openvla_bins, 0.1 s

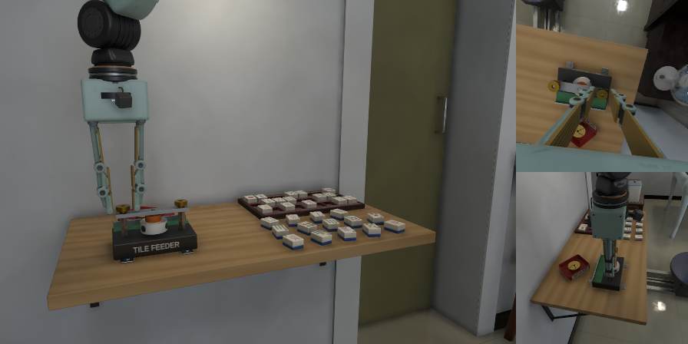R -281 56 783, 0 98 18, -92 8 -39, 38. Camera 312, 0 -98 -18

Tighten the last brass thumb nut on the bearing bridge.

128 127 128 128 98 123 56
